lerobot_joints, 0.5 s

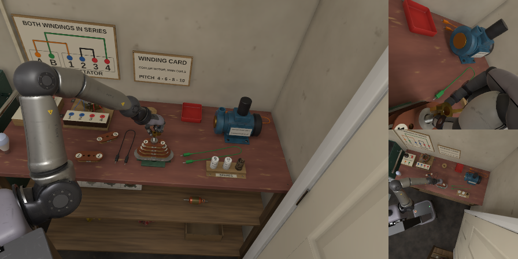R joints 151 5 -66 122 14 -10 25, 237 -538 164, 0 0 -100, -8 -100 0, 8, tips 13 25 104, 13 52 105, 5 38 53, -9 35 48. Torso joints 765. Base. Camera -387 -175 921, 53 -47 -71, -58 -81 12
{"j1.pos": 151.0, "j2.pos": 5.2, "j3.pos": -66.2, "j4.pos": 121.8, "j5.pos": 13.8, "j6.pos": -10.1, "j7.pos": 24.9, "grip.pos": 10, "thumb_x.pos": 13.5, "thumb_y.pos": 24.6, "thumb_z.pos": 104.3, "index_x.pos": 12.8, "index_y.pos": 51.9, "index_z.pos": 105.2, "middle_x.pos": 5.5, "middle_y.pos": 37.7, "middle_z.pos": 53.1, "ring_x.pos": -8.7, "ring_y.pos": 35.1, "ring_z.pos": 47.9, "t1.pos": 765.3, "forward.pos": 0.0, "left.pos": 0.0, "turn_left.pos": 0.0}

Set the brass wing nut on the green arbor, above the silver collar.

{"j1.pos": 149.8, "j2.pos": 4.5, "j3.pos": -65.8, "j4.pos": 123.1, "j5.pos": 14.3, "j6.pos": -8.5, "j7.pos": 25.5, "grip.pos": 0, "thumb_x.pos": 15.7, "thumb_y.pos": 40.9, "thumb_z.pos": 98.9, "index_x.pos": 15.9, "index_y.pos": 36.8, "index_z.pos": 99.8, "middle_x.pos": 5.5, "middle_y.pos": 37.7, "middle_z.pos": 53.0, "ring_x.pos": -8.7, "ring_y.pos": 35.9, "ring_z.pos": 47.1, "t1.pos": 765.3, "forward.pos": 0.0, "left.pos": 0.0, "turn_left.pos": 0.0}
